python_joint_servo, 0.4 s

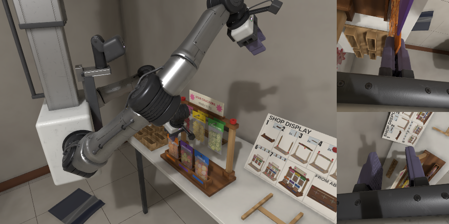R joints 140 34 -101 56 -82 86 65, 611 -330 659, 71 0 -71, -49 -72 -49, 38. L joints 105 11 -108 100 105 -94 12, 448 25 163, -8 34 -94, -96 -29 -2, 2. Torso joints 187. Camera 120 -941 801, 27 86 -44, 94 -32 -4
right.servo_j([2.446, 0.596, -1.756, 0.979, -1.434, 1.504, 1.133])
right.gripper.move(0.038)
left.servo_j([1.832, 0.189, -1.880, 1.741, 1.839, -1.632, 0.206])
left.gripper.move(0.002)
torso.move(0.187)

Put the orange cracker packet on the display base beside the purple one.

left.servo_j([1.830, 0.186, -1.880, 1.734, 1.844, -1.638, 0.200])
left.gripper.move(0.030)
